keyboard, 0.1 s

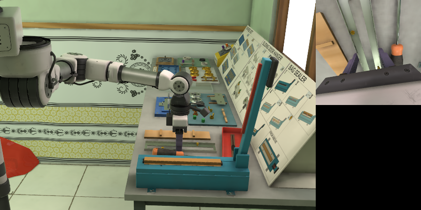R 79 591 1166, 0 100 0, -5 0 -100, 58. Base. Camera 1423, 0 36 93, 100 -1 0

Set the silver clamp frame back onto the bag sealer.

> x8
